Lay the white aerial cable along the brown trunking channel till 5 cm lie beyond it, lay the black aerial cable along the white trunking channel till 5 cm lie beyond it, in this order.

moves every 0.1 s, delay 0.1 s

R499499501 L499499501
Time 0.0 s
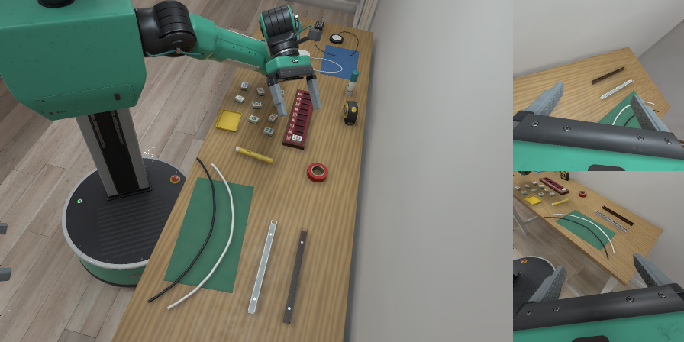C552 R397657318578553532552473419110e293683344 L530655416533559426422473443110e520692517

R499497501 L499497501
R499493501e501493500 L499492501e501492500
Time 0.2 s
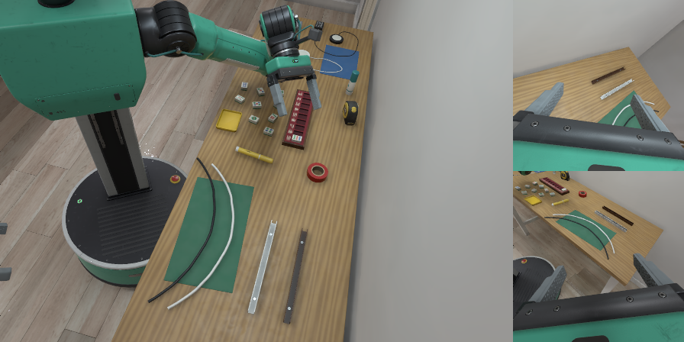C552 R397657318578553532552473419110e293683344 L530655416533559426422473443110e520692517

R499486501e501487500 L499486501e500486500
R499480501e501481500 L499480501e500480500
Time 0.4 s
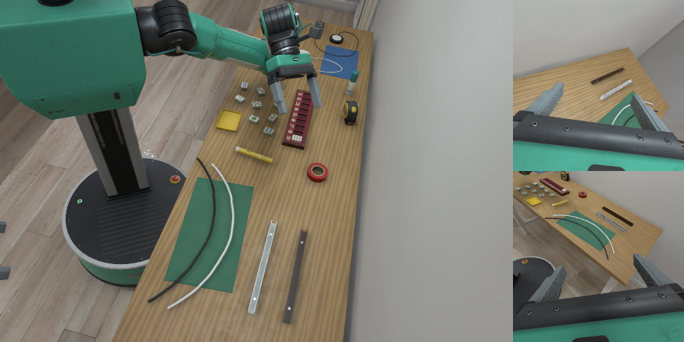C552 R397655318578553532552473419110e294682344 L531652416533559426422473443110e520691517

R499475501e501477499 L499475501e502476499
R499472500e501475498 L499472501e504473499
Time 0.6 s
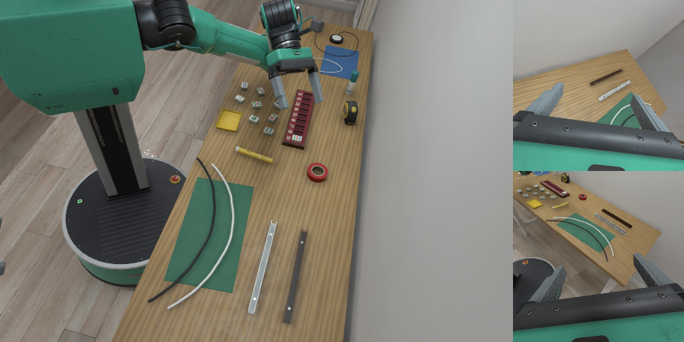C552 R397650318578553532552473419110e294678344 L530648416533559426422473443110e520687517

R499475501e501477499 L499475501e503475499
R499478501e501479500 L499478501e501478500
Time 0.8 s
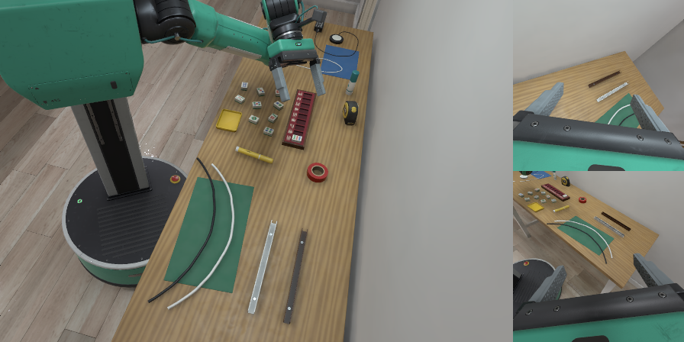C552 R397644318578553532552473419110e294672343 L530642416533559426422473443110e521681517

R499477501e501479500 L499477501e501477500
R499477501e501479500 L499477501e501477500
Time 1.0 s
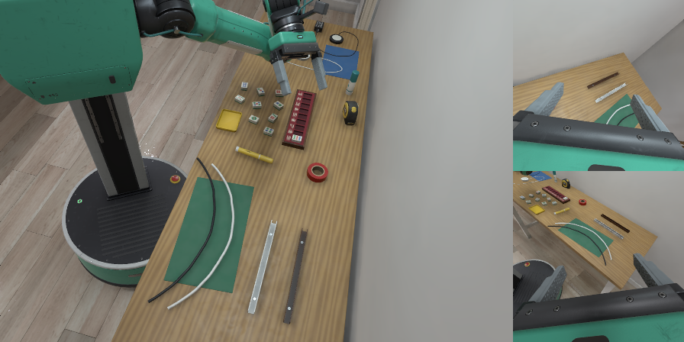C552 R397640318578553532552473419110e294668343 L530638416533560427422473443110e521676517

R499478501e501479500 L499478501e501478500
R499479501e500480500 L499479501e500479500
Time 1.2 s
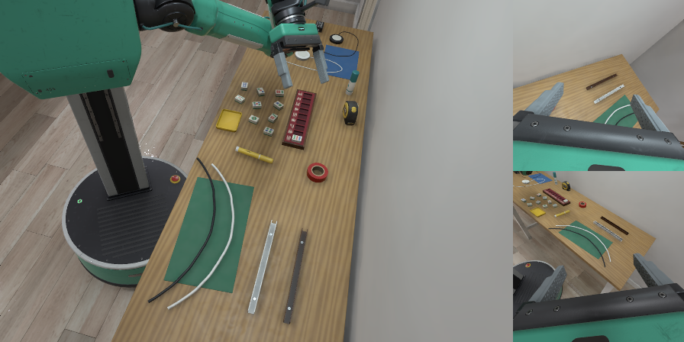C552 R397635318578553532552473419110e294663343 L530633416533559427422473443110e521672517

R499479501e501479500 L499478501e501478500
R499479501e501479500 L499478501e501478500
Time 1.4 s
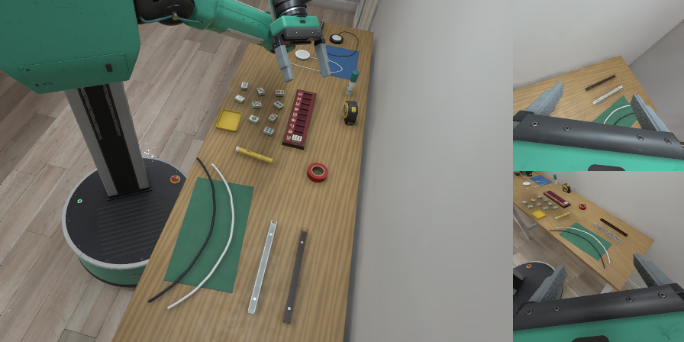C552 R397631318578553532552473419110e294658343 L530628416533559426422473443110e521667517

R499479501e501480500 L499478501e500479500
R499479501e501479500 L499479501e500479500
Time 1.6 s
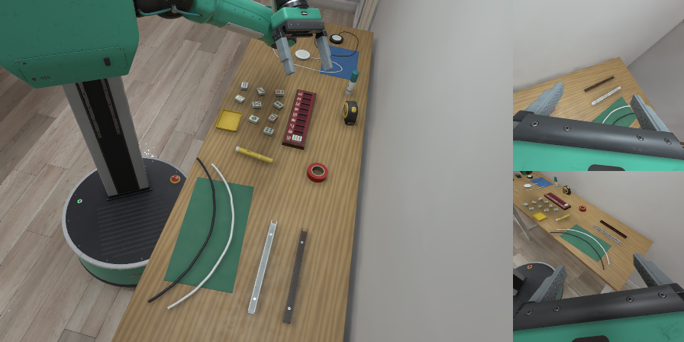C552 R397627318578553532552473419110e294654343 L530625416533559426422473443110e521663517

R499481501e500481501 L499481501e498481501
R499487501e499485502 L499487501e496486502
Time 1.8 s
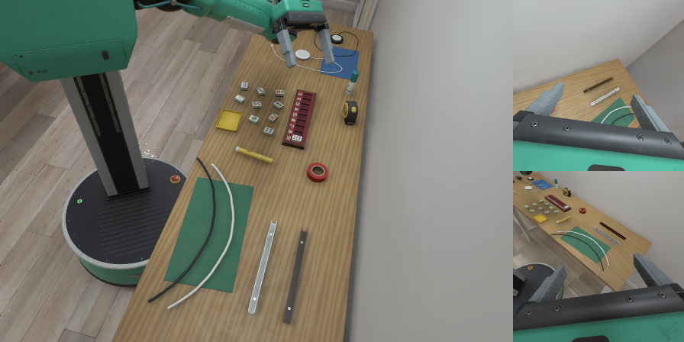C552 R397622318578553532552473419110e294649343 L530619416533559426422473443110e521658517

R499494501 L499494501
hold
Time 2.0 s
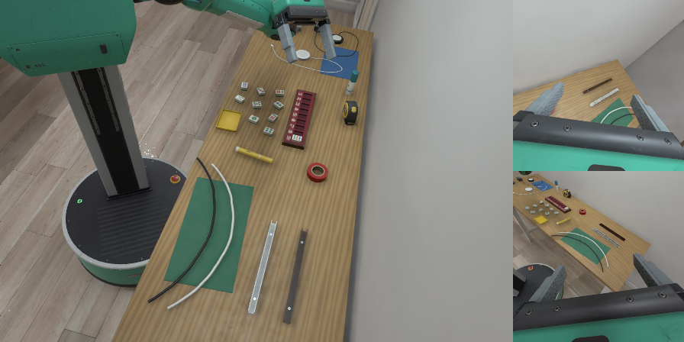C552 R397620318578553532552473419110e294646344 L531617416533559426422473443110e520655517

R499499500
hold
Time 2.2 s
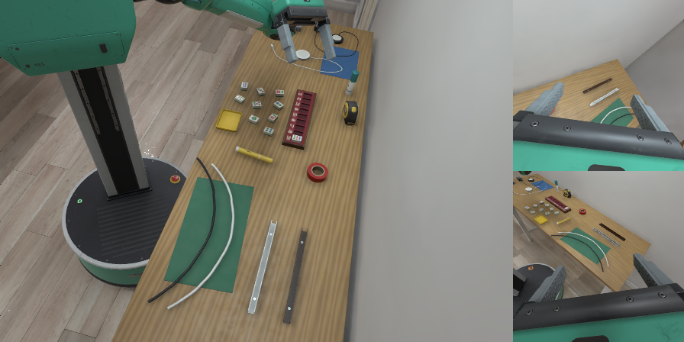C552 R397620318578553532552473419110e293646344 L530618416533559426422473443110e519655517

hold
L498507497501501499500
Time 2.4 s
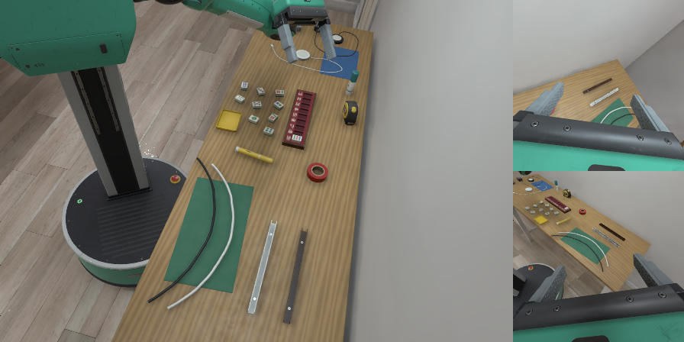C552 R397620318578553532552473419110e294645344 L531617416533559426422473443110e520655517

L498519492502503499500
L496533487504505499500
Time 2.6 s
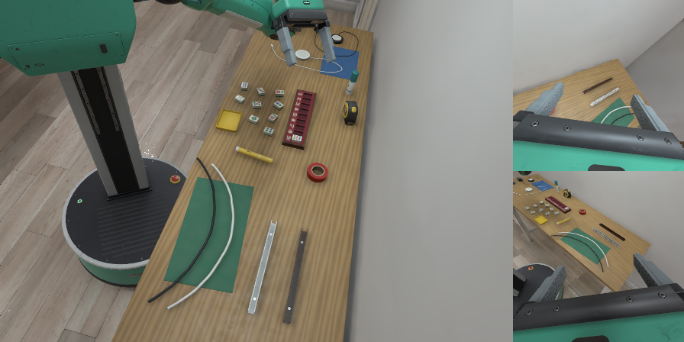C552 R397620318578553532552473419110e294645344 L530619415532560427422473444110e519655517

L494544483505507498500
L490551483505508497500
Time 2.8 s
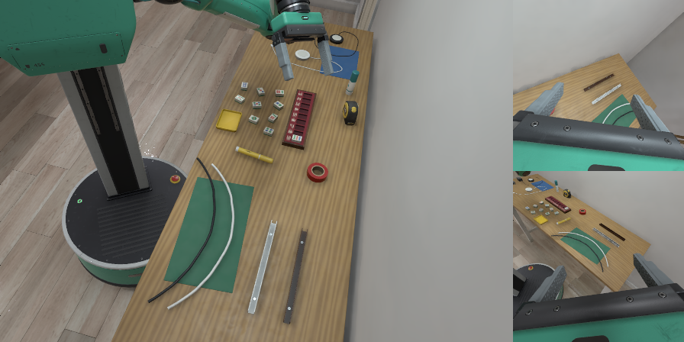C552 R397620318578553532552473419110e294645344 L530628411529562428419476447110e517657519

L486552485506507497486
L482551488506507498500
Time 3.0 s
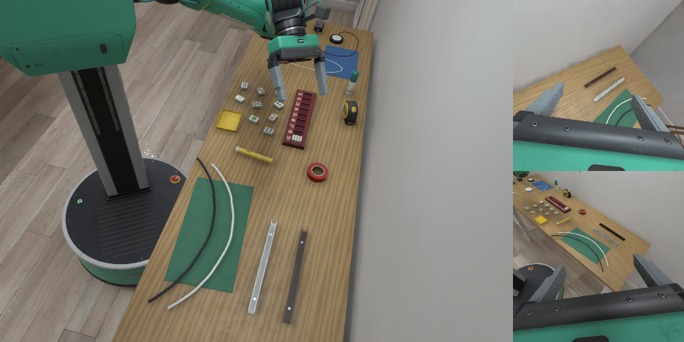C552 R397620318578553532552473419110e294645344 L528640407526565429415480451109e514659521

L479551490506508498480
L477551491506508498500e491506505
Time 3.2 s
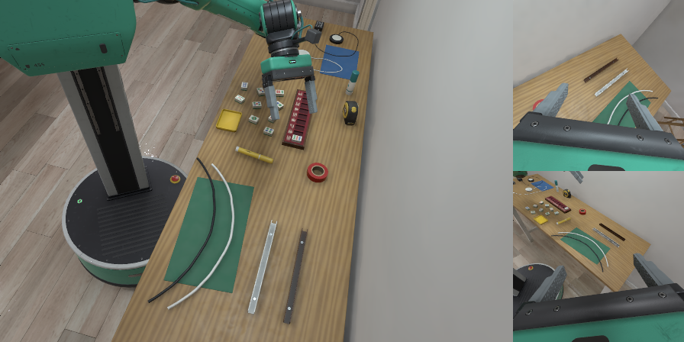C552 R397620318578553532552473419110e294645344 L525648405525567430413483453096e512660523

L476550492506508498482e493507502
L474550494506508498500e494506501
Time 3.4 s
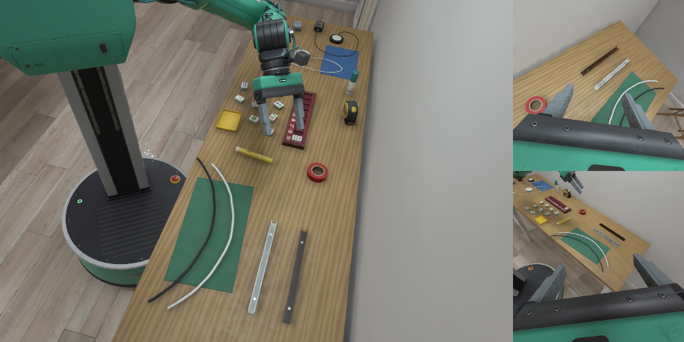C552 R397620318578553532552473419110e294645344 L519662402521571432410487459069e510661524

L473550495506508498484e496506500
L471548496506508498500e495508497
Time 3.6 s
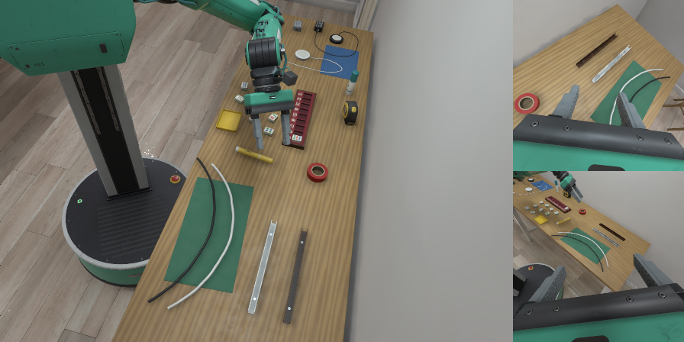C552 R397620318578553532552473419110e293645344 L514673400518573434407490464051e508662525

L470548497506508498490e497507495
L470547497506507498500e508499493
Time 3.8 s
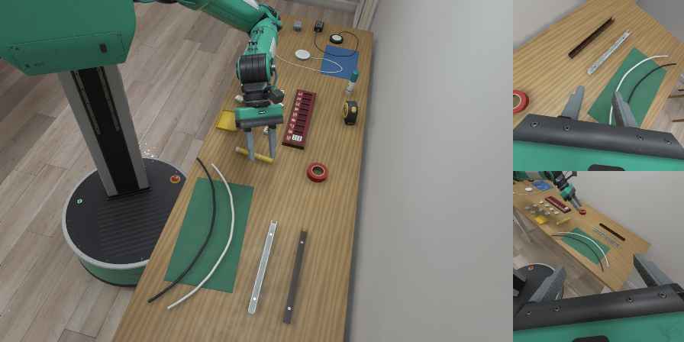C552 R397620318578553532552473419110e293645344 L508683399515576437405493469036e507664524

L471547498506507498500
L471547498505508498500
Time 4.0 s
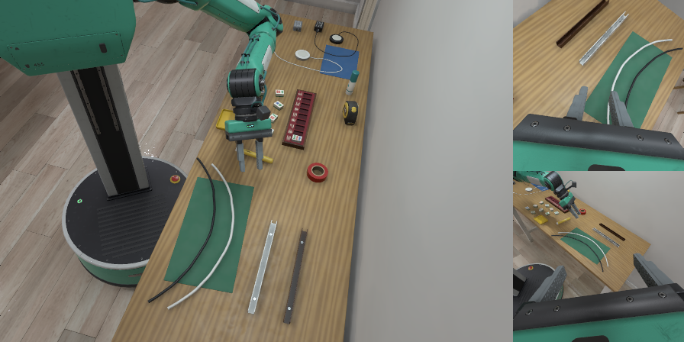C552 R397620318578553532552473419110e293645344 L502694398513579440404496474035e508664523

L472544497505508498500e503507485
L478534499504506498500e506504486
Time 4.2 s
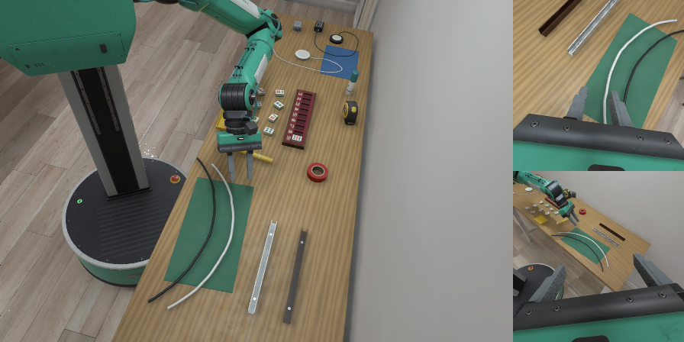C552 R397620318578553532552473419110e294645344 L495704397511581442402498479035e508666521

L486522500503504499500e501506491
L493510501
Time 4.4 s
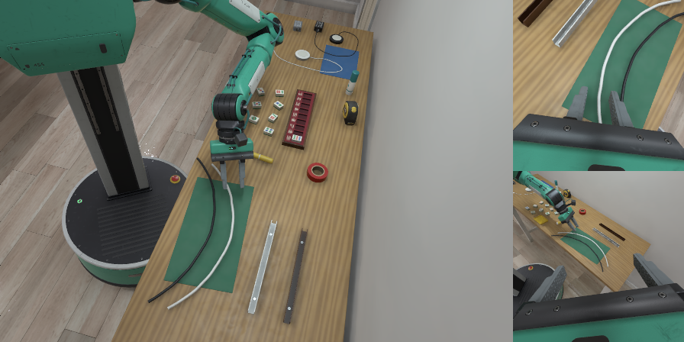C552 R397620318578553532552473419110e293645344 L491711396510582444401500483035e509667518

L498502501
hold
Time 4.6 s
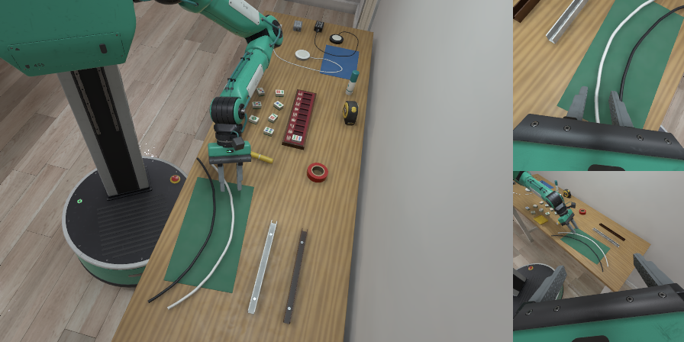C552 R397620318578553532552473419110e294645344 L491713396509583445401500484035e508668517

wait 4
L499498501
hold
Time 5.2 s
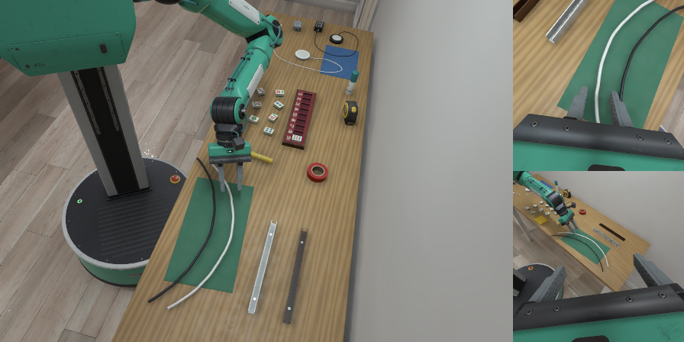C552 R397620318578553532552473419110e294645344 L491713396509583445401500484035e508668517

hold
hold
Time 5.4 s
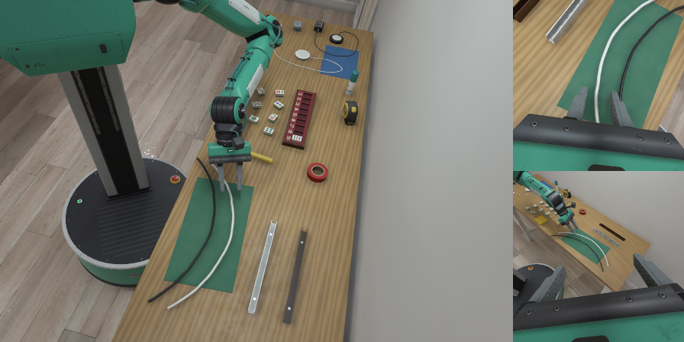C552 R397620318578553532552473419110e294645344 L490712396509583445401500484035e509668517

L501503498500500500495
L502507494500500500490
L502513490
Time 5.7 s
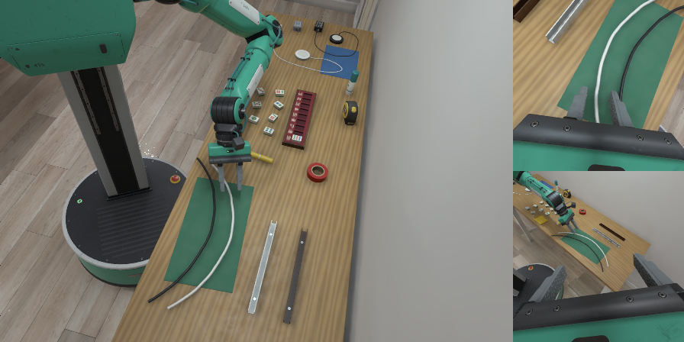C552 R397620318578553532552473419110e294645344 L491713395509583445401500484031e509668517

L501518488500501500500e501507486
L501516490e502505487
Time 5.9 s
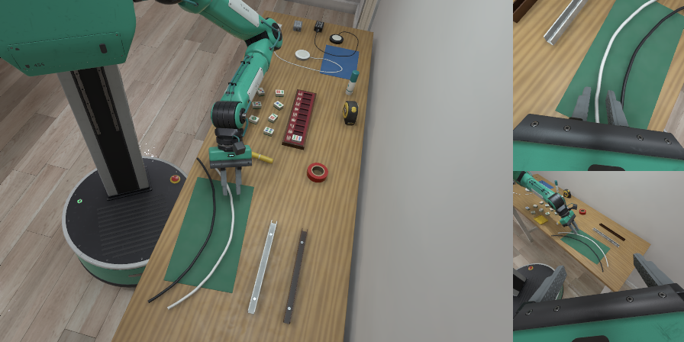C552 R397620318578553532552473419110e294645344 L491716393509583445401500484025e508670515

L501510493
L500504497
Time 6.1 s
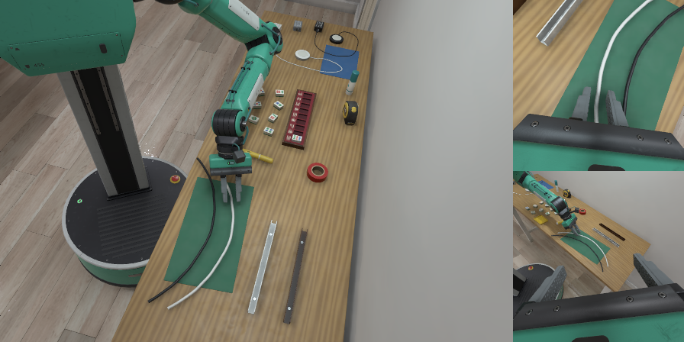C552 R397620318578553532552473419110e294645344 L492720391509583445401500485025e509671512

hold
hold
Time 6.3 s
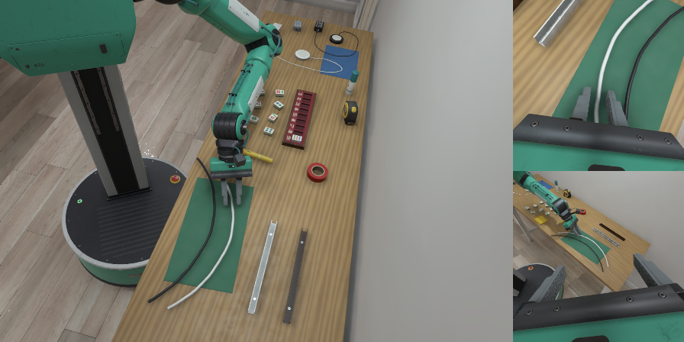C552 R397620318578553532552473419110e294645344 L492721390509583445401500485025e508672511

L499500501500500500491
hold
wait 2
